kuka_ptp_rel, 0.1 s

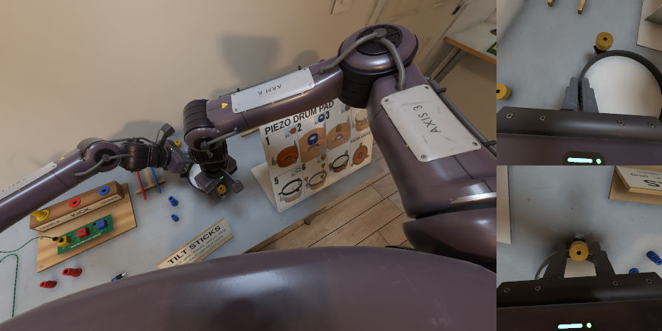R joints 97 5 -110 98 -70 4 143, 395 37 875, 0 0 -100, -64 77 0, 36. L joints 50 58 -70 104 -37 -5 -118, 534 117 867, 39 -59 -70, -84 -55 0, 4. Torso joints 728. Base. Camera 125 -8 1425, 53 -8 -85, -14 -99 0

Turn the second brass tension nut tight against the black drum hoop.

R: PTP_REL {A1 1.56, A2 -0.57, A3 -1.46, A4 0.39, A5 1.67, A6 1.21, A7 -10.77}
L: PTP_REL {A1 0.08, A2 0.03, A3 0.04, A4 0.06, A5 -0.11, A6 0.01, A7 0.09}
L: GRIP(0.0)
SET_torso({t1 -0.9})
